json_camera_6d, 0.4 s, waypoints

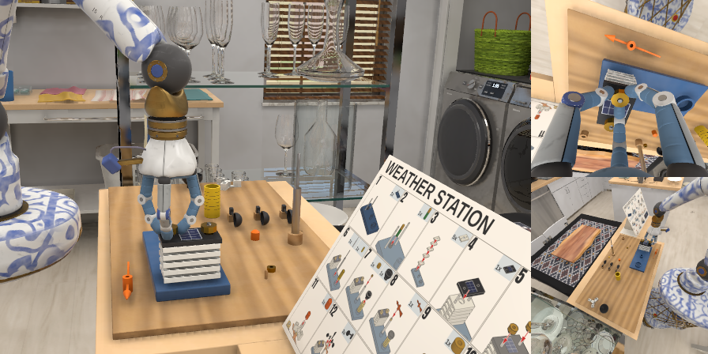R -155 81 951, -3 96 27, 0 -27 96, 20, tips 0 -17 146, 16 8 146, -17 9 146. Base. Camera 1336, 3 -96 -27
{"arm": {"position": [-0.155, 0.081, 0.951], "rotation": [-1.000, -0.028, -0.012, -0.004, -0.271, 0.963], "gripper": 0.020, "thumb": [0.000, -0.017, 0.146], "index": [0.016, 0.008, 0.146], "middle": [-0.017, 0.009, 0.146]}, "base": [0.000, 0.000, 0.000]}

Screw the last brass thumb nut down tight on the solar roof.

{"arm": {"position": [-0.154, 0.080, 0.951], "rotation": [-0.569, -0.239, 0.787, 0.822, -0.128, 0.555], "gripper": 0.005, "thumb": [0.000, -0.006, 0.141], "index": [-0.001, 0.001, 0.137], "middle": [-0.001, -0.001, 0.138]}, "base": [0.000, 0.000, 0.000]}
